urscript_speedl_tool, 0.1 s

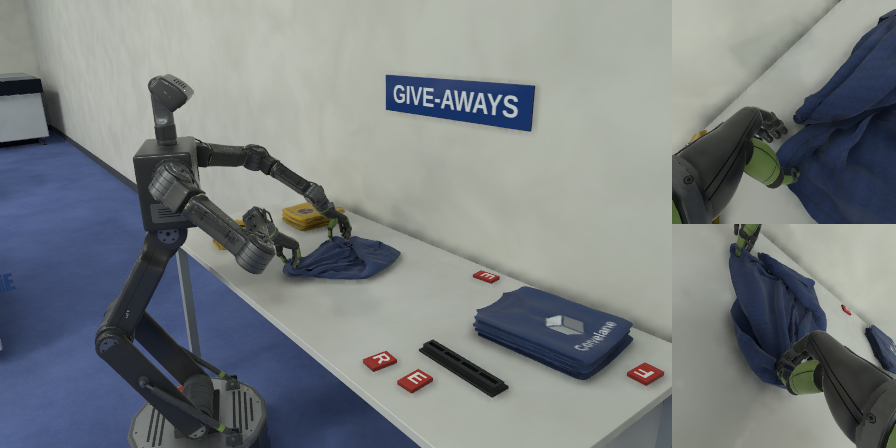R -193 776 1759, 1 100 1, 92 -1 39, 0, tips 17 49 121, 20 59 125, 4 56 125, -13 52 122, -28 53 109. L -15 811 2094, -3 100 -3, -85 -4 -52, 55, tips 15 -12 124, 21 -82 125, 4 -82 125, -12 -82 122, -27 -85 109. Base. Camera 828, -1 34 94, 100 3 0

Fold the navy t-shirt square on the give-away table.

speedl(in_tool([0.000, 0.000, 0.000, 0.00, 0.00, 0.00]), a=5) # right
rq_move(254) # right
set_thumb([0.000, 0.000, 0.000]) # right
set_index([0.000, 0.000, 0.000]) # right
set_middle([0.000, 0.000, 0.000]) # right
set_ring([0.000, 0.000, 0.000]) # right
set_little([0.000, 0.000, 0.000]) # right
speedl(in_tool([-0.001, -0.002, 0.012, 0.00, 0.00, 0.00]), a=5) # left
rq_move(108) # left
set_thumb([0.000, 0.000, 0.000]) # left
set_index([0.000, 0.000, 0.000]) # left
set_middle([0.000, 0.000, 0.000]) # left
set_ring([0.000, 0.000, 0.000]) # left
set_little([0.000, 0.000, 0.000]) # left
set_base([0.000, 0.000, 0.00])
